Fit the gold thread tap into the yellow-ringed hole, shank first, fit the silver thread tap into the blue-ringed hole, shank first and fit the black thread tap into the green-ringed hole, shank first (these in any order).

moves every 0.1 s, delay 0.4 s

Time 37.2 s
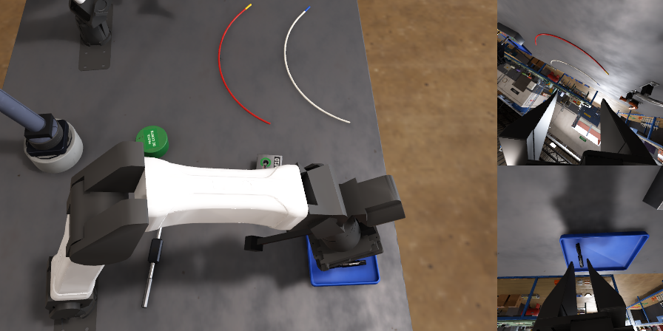C564 R535695304532595499487506599024 L473676456574557464519534592075

hold
hold
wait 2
R500515501502501502500
R500521501503501503500
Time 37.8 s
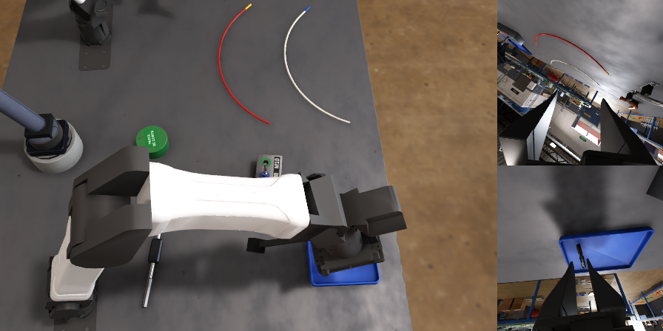C564 R536697303533594500489504599024 L473676456574557464519534592075

R500527500
R500527500502502503500
R499523500
R499517500502501502500
R498512500
hold
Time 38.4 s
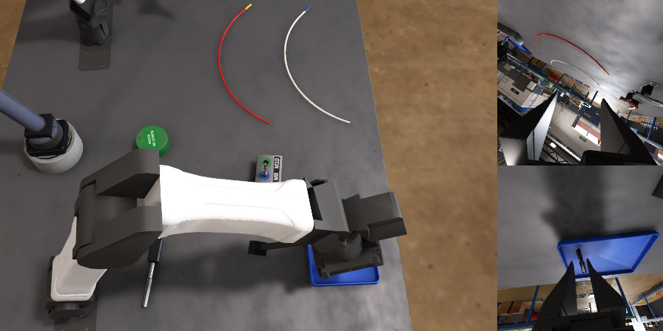C564 R536702303531595501490502599024 L473676456574557464519534592075

hold
hold
hold
R498509500501500501477
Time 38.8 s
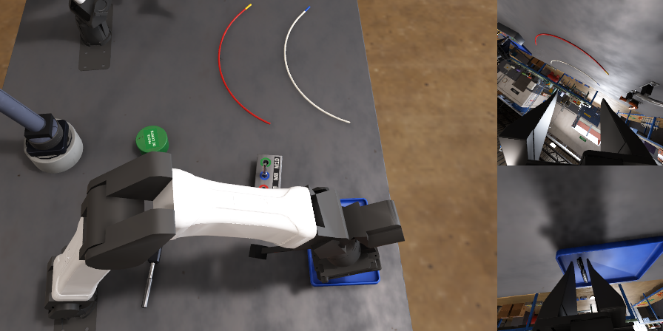C564 R536705303530595501490502600024 L473676456574557464519534592075

hold
R498509500
hold
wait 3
R497504500
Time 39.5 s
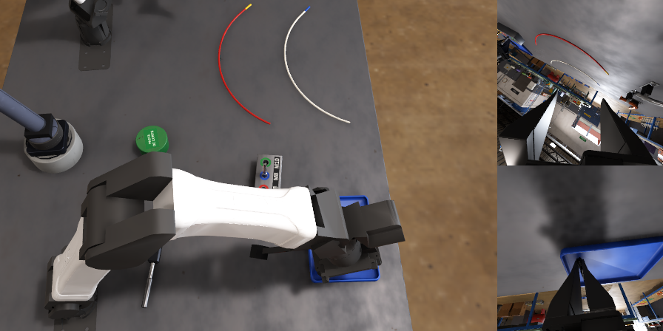C564 R537705303531595501490502600008 L473676456574557464519534592075

R497498501
R496489502500499503500
R496479503499497503500
R498470503497493501500
R498468506494489500500
R497470509491486500500
R497472511489484499500
R497474511488482499500
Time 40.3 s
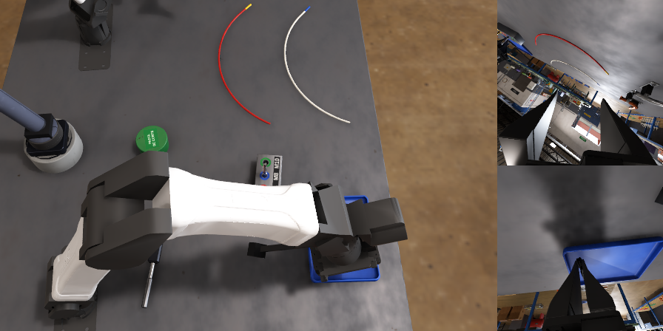C564 R534700303527596500487503599008 L473676456574557464519534592075

R495475511487482500500
R494475512487482500500
R493476513487482500500
R492478514488482500500
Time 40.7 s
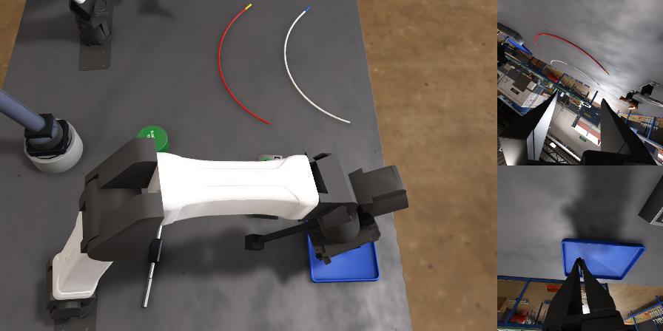C564 R532694307524597493467515593008 L473676456574557464519534592075

R491478515488482501500
R491476516487482500500
R491475517487482500500
R491477517487482500500
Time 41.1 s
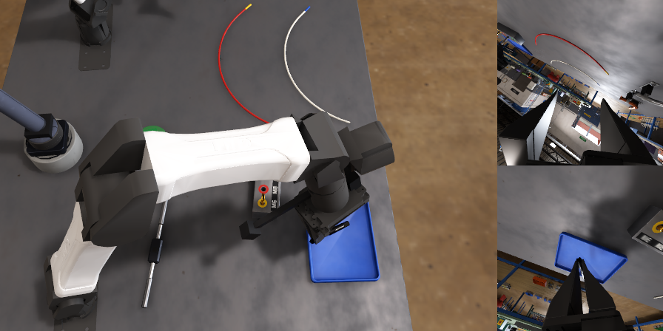C564 R529688312524595483445528579008 L473676456574557464519534592075

R491478516487482501500
R491479516487482501500
R490480517487483501500
R489482518487483502500
